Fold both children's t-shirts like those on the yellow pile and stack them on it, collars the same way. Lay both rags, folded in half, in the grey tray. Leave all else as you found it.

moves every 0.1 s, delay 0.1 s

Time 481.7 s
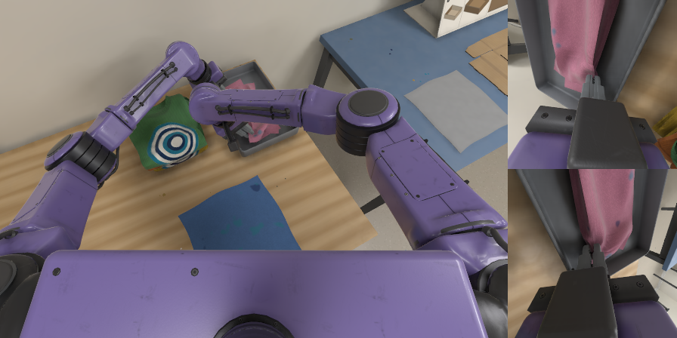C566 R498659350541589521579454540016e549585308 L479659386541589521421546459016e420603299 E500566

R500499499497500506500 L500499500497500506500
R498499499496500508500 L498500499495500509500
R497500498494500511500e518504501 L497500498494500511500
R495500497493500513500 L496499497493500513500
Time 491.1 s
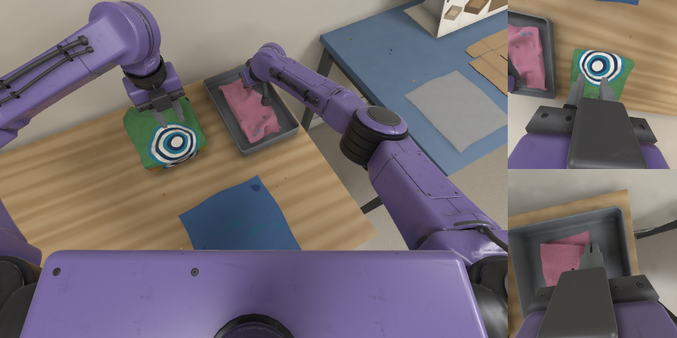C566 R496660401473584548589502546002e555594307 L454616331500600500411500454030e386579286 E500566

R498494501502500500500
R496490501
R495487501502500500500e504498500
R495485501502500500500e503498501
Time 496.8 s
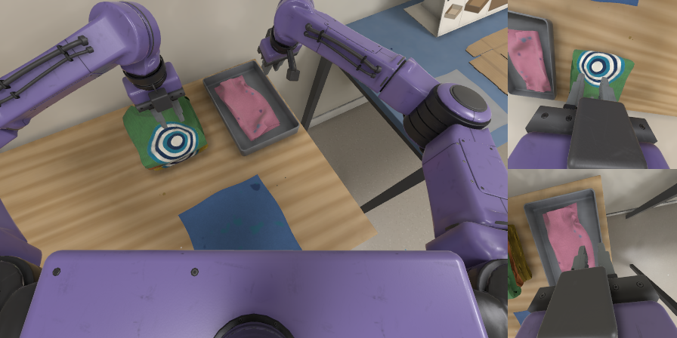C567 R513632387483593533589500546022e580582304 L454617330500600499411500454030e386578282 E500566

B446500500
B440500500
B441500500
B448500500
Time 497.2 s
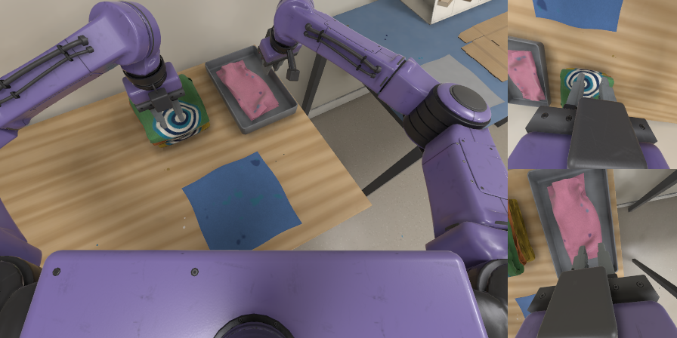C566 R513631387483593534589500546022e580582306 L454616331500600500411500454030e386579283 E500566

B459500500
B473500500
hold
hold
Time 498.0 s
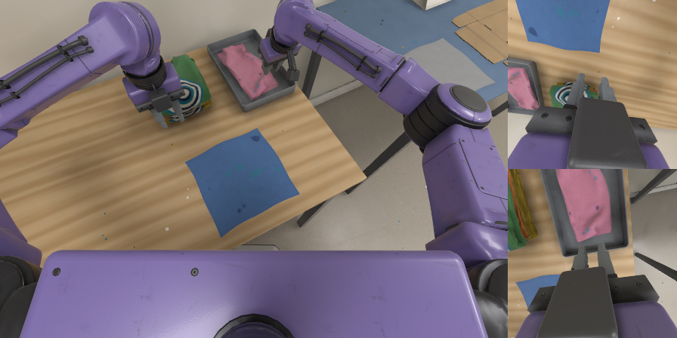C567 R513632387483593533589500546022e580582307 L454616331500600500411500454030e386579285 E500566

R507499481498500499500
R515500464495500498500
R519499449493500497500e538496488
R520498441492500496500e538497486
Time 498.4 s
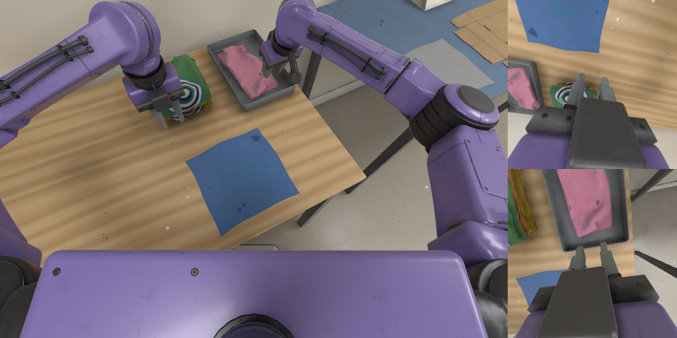C567 R515631381484594531589500546030e587581306 L454616331500600500411500454030e386579285 E500566

R517498440492500496500e532497487
R514500441492500495500e529495487
R511500444491500495500e523495489
R509501445491500496500
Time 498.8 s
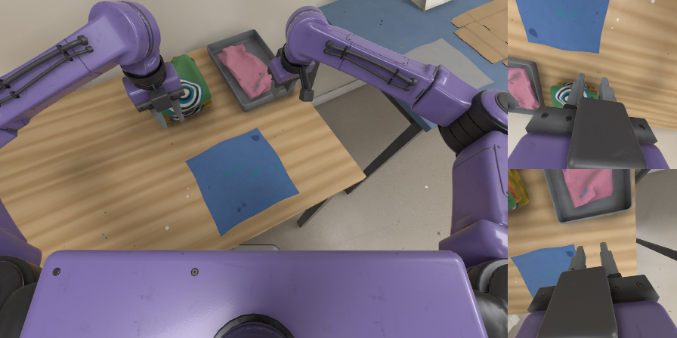C566 R520630365488596525589500545030e595581303 L454616331500600500411500454030e385579286 E500566

R507500447491500496500
R504500449491499496500 L502501500
R501501451492499496500e510493495 L510504500
R496501451494499497500e505496497 L519509501
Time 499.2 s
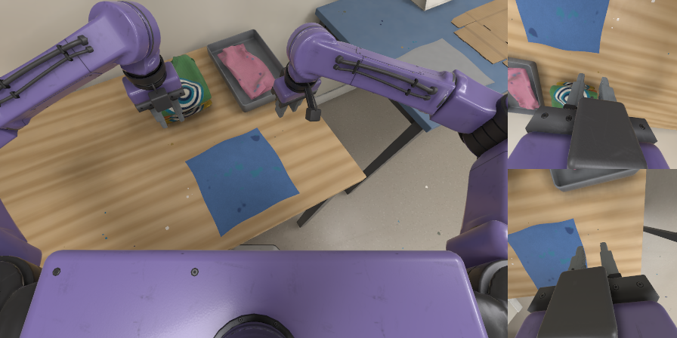C566 R522631347492598516589500546030e601578300 L454616331500600500411500454030e385579286 E500566

R492503450495499497500e504498498 L526514502500499500500
R488504448496499498500e498497501 L530516502
R484505447496499498500e494497504 L529518502
R480506447496499498500e489498507 L528519501500499500500
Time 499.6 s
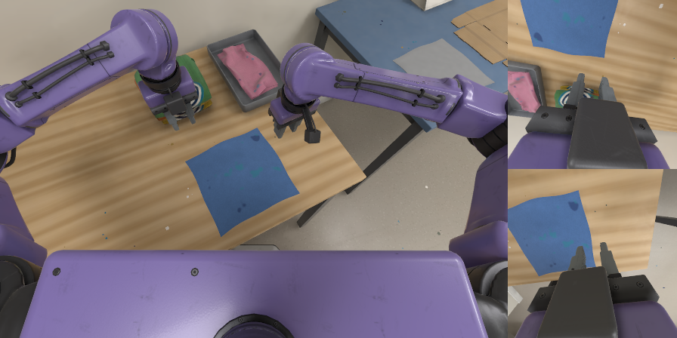C566 R520632330495599510588500547030e602577299 L462620332500600500412500453030e391582291 E500566

R477507448495499498500e484498510 L526520501
R477509451495499498500e481500511 L524521501
R477510455496499498500e477501512 L522522501
R478511460496499498500e475502512 L521523500501499500500
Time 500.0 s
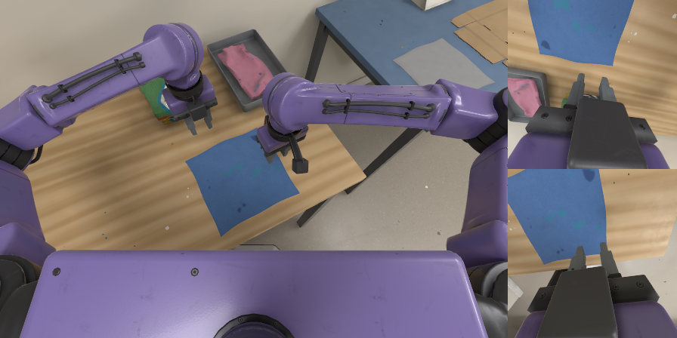C566 R514633315497600506588500547030e599576302 L470626332500600500412500453030e396584294 E500566

R479511467496499498500e476504511 L520523501
R482512473496499498500e478506509 L518524500
R485514480497500499500 L517525501
R487517485 L516527500
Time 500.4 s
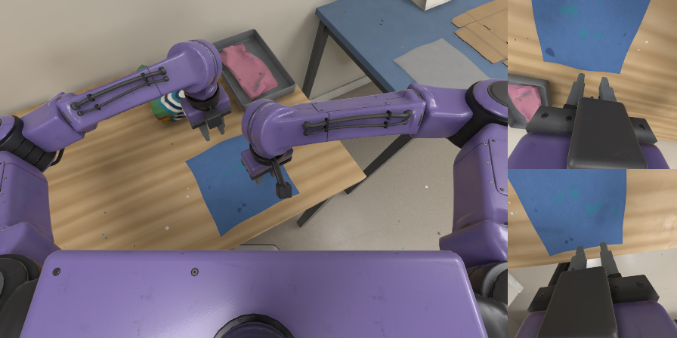C566 R507638303500600501587499549030e590578306 L477634332500600500412500452030e402590297 E500566

R489520489 L514528500
R490523491 L513530500e512519499
R492527493e492519499 L511531500e510520497
R494528495e494521498 L510531500e510520496
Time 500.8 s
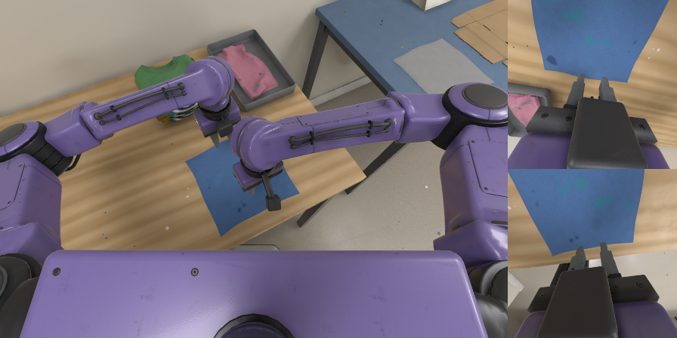C566 R503644299500600500588500548030e586582306 L481644332499600500412500452030e406596297 E500566

R497521497 L506523500
hold
hold
hold
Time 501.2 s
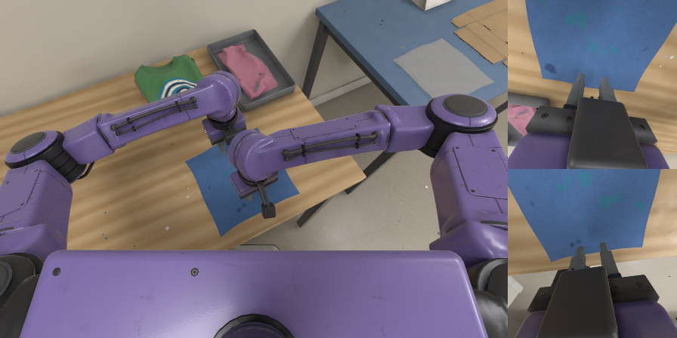C566 R502650298500600500588500548030e585586306 L483651332500600500412500452030e408599296 E500566

hold
R498511501 L497510502
R497521502 L495519503499499500500
R496526502e496518496 L493526503
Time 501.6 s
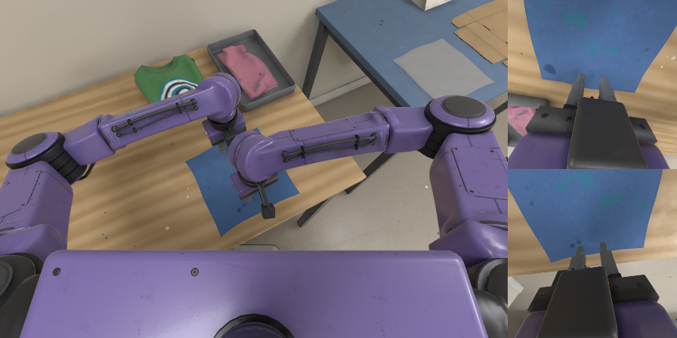C566 R501653298500600500588500548030e584587306 L483653333500600500412500452030e408600296 E500566

R497525501 L494525502
R498520500 L496520502e500511493
R499516500 L499515501
R500512500 L500512500
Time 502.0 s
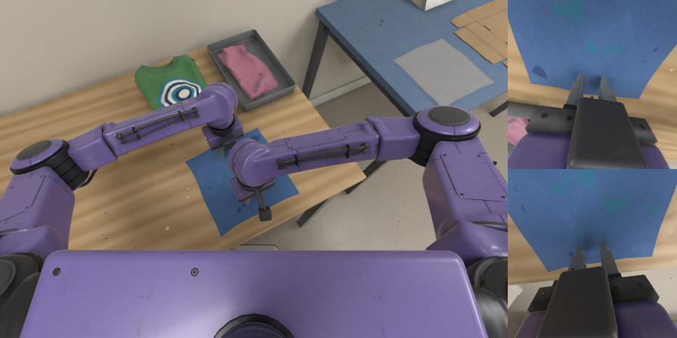C566 R501661298500600500588500548030e583592304 L481660333500600500413500451030e408603294 E500566

R500510500 L500510500
R500507500 L500508500
R500505500 L500505500
R500503500
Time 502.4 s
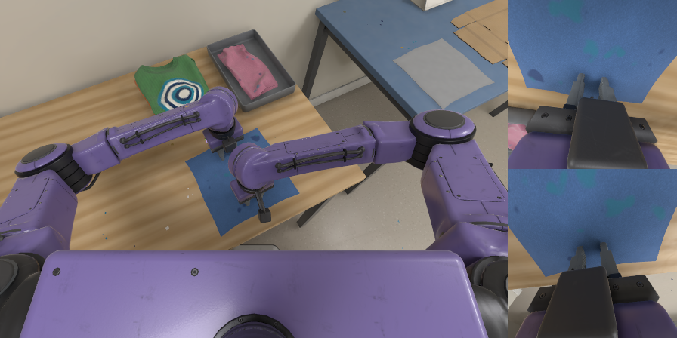C566 R501663298500600500588500548030e583593304 L481663333500600500413500451030e408605293 E500566

hold
hold
R500501500500500500497 L500501500500500499497
L500501500500500499508
L500501500500500500497
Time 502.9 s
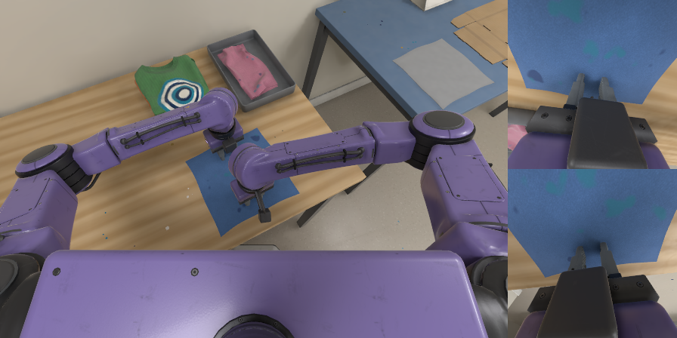C566 R500663299500600500588500548027e583594304 L481663334500600500413500451027e408605293 E500566

R500502500500500500497
L500501500500500500497
R500502500500500500497
L500501500500500500497
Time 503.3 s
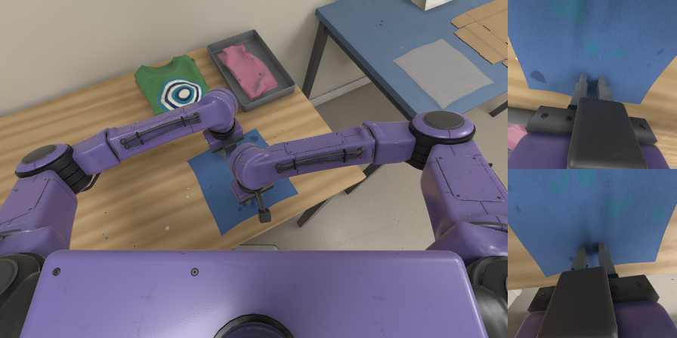C566 R500664299500600500588500548022e583594304 L481663334500600500413500451021e408605293 E500566

R500502500500500500497
L500501500500500500497
R501502500500500500497
L500501500500500500497
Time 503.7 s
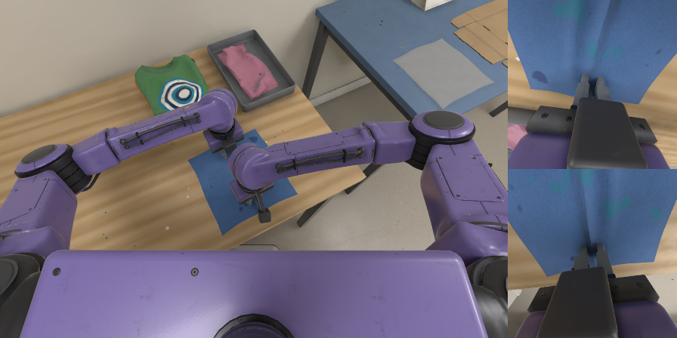C566 R500663299500600500588500548019e583594304 L481663334500600500413500451016e408605293 E500566

R501502500500500500497
L500501500500500500497
R500502500499500500497
L500501500500500500497
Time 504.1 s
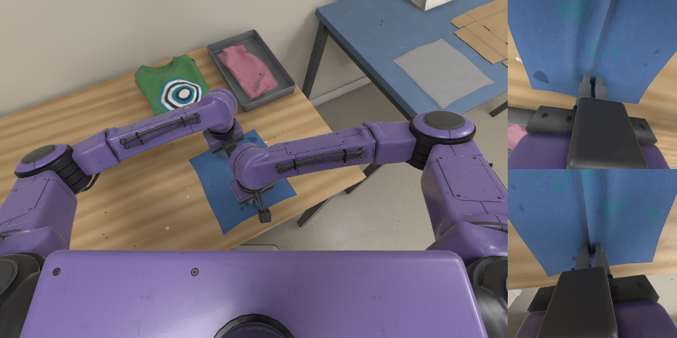C566 R500663299500600501588500548010e583594304 L481663334500600500413500451010e408605293 E500566

R500502500500500500497
L500501501500500500497
R500502500500500500497
hold
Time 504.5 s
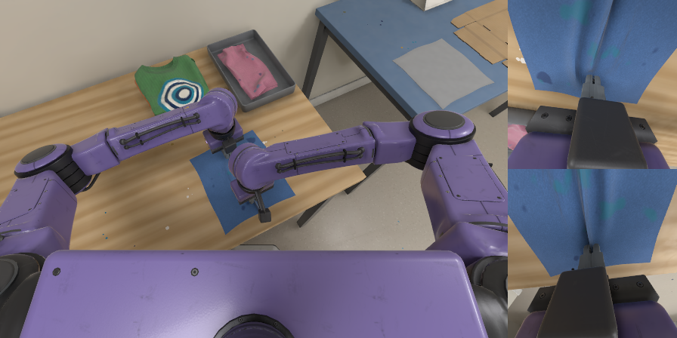C566 R500663299500600500588500548002e583593304 L481663334500600500413500451002e408605293 E500566

hold
hold
L499501500500500500508
R500502500500500500508
hold
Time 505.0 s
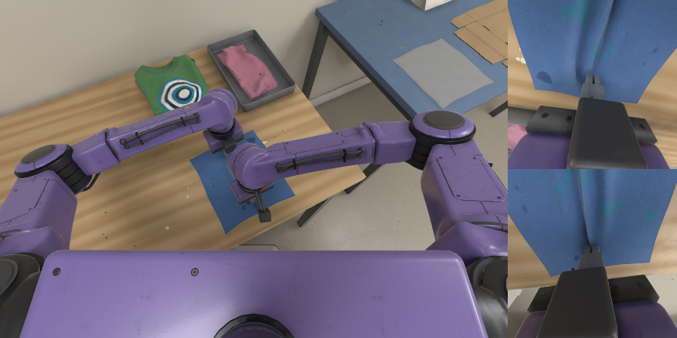C566 R500663299500600500588500548002e583593304 L481663334500600500413500451002e408605293 E500566

hold
L500501501
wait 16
R500498500500500500505 L500498501500501500505
R500495500 L500494500
R500490500500501500500e501497501 L500490500
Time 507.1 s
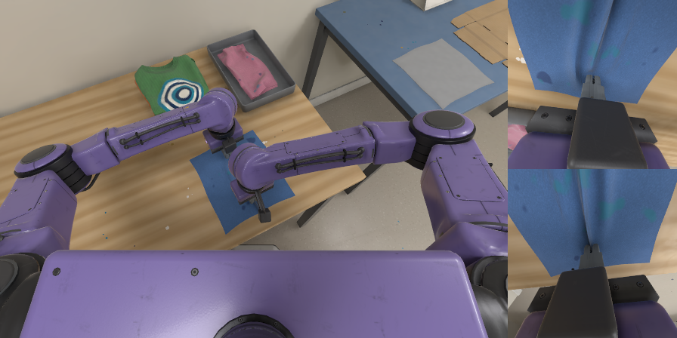C566 R500663299500600500588500548002e583593304 L481663333500600500413500451002e408604293 E500566

R500487499 L500487500500501500500
R500484499 L500485500e499496502
R500483499500501500500 L500484500500501500500e499495502
R500482500 L499482501500501500500e499494503
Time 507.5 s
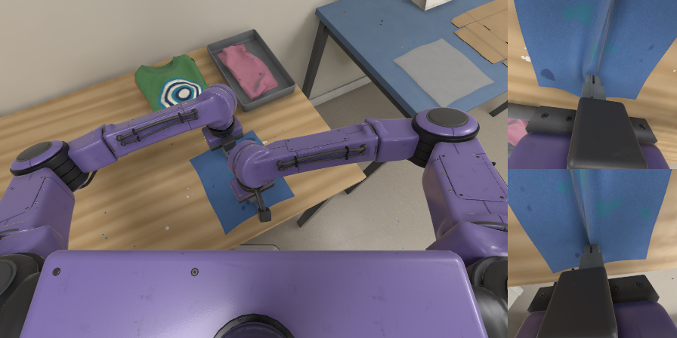C566 R500659298500600500588500548002e583591305 L481659333501600500412500452002e407603294 E500566

R500481500500502500500 L500481500500502500500e499492504
R500480500 L500479500e499490505
R500478500 L500477500e499489505
R501475500499500499500 L500475501e499487506
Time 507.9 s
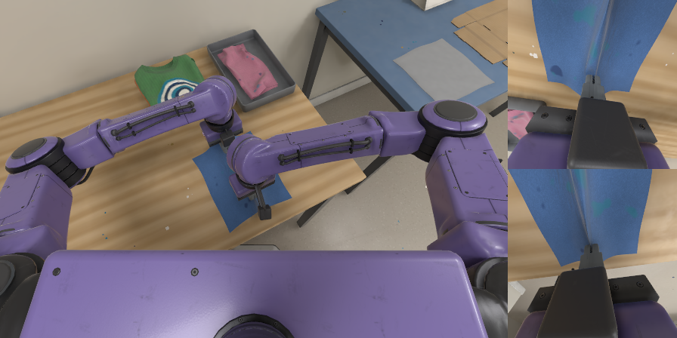C566 R500653298499600500589500546002e584587306 L481653333501600500411500454002e406600295 E500566

R501473501 L500473501e499486507
R500471501 L500471501e499485507
R500470501 L500469501e499484507
R500468501 L500468501e499482507
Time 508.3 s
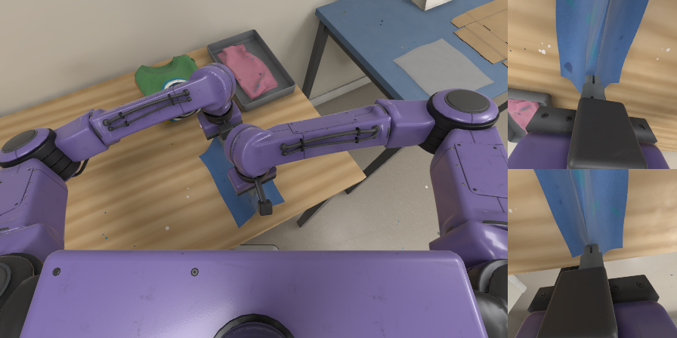C566 R500644299500600500589500546002e584581307 L481644334501600500411501454002e406595297 E500566

R501468501 L501469502e500482507
R502468504501500498500 L501468504501500499500e500484506
R503467508502500497500 L502467508502500497500
R504466513503500495500 L504466513502500495500
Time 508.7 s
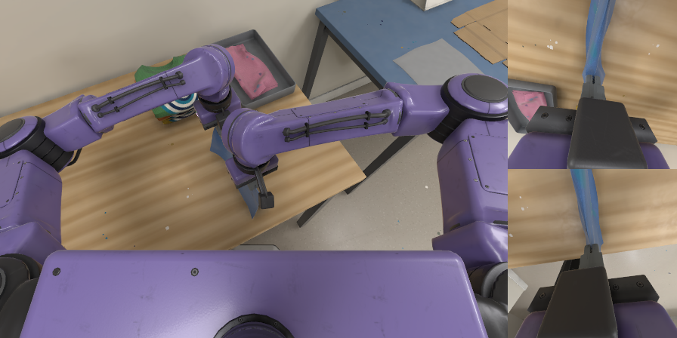C566 R501634300501600500589499546002e583574308 L482634335501600500411501454002e406590299 E500566

R505466518503500494500e496471502 L505466518502500495500
R506469521503500494500 L506469522503500494500
R507473523503500494500 L507472524503500494500e507492506
R508478524503500494500 L507478525504500494500e507498505
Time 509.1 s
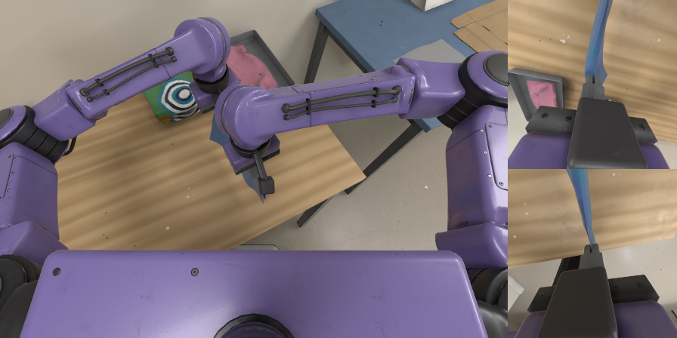C566 R502625304506600503588493546002e583567309 L483625339506600502411506454002e406587300 E500566

R507481524503500494500 L507482524503500494500e508500505
R507484525503500494500 L507484525504500494500e508501504
R507486525503500494500 L507486526504500494500e509501504
R508488527503500493500 L507488527504500494500e510503504
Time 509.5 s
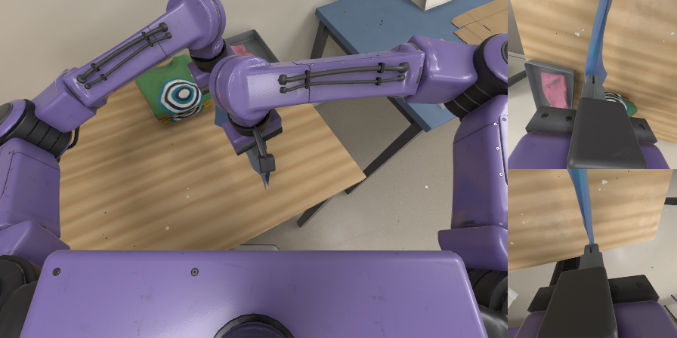C566 R505617313513599507588485546002e581560308 L485617348514599506412515454002e410585302 E500566

R508490528503500493500 L507490528504500494500
R508493529503500493500 L508493530504499494500
R507495529504500494500 L507495529503499494500
R506497521 L505498522503500495500
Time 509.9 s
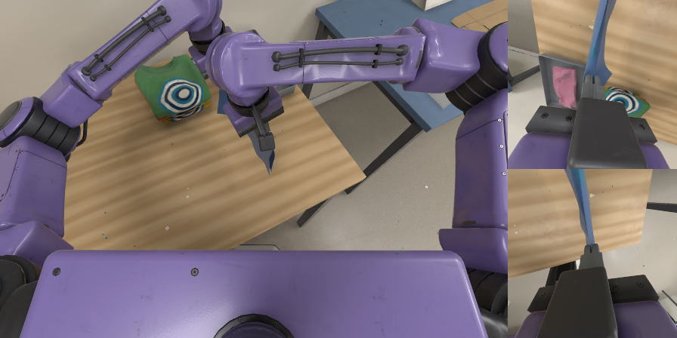C566 R507614322520597510586477545002e579556308 L488614357520597510414522455002e413586304 E500566

L503499512502500497500
hold
hold
hold
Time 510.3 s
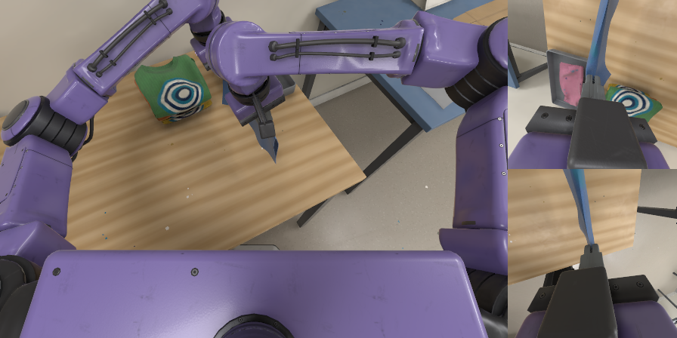C566 R508614326523597512586474545002e579556308 L489614361523597512414526455002e414586304 E500566

R500500500
hold
hold
hold
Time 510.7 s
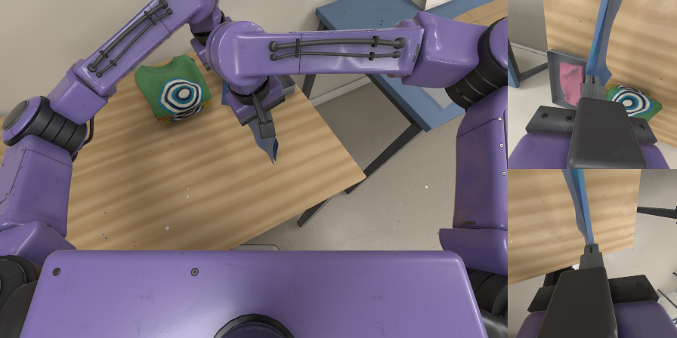C566 R508614326523597512586474545002e579556308 L489614361523597512414526455002e414586304 E500566

hold
hold
hold
hold
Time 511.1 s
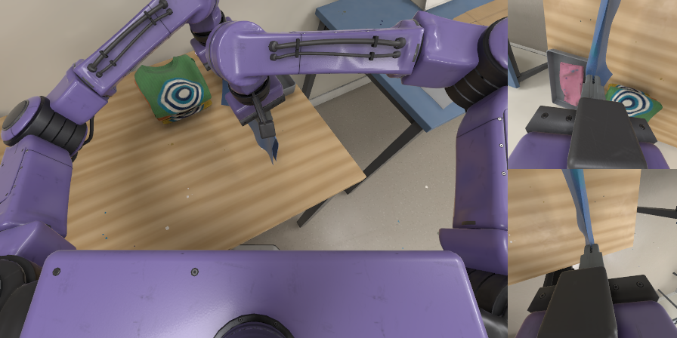C566 R508614326523597512586474545002e579556308 L489614361523597512414526455002e414586304 E500566

hold
hold
hold
hold
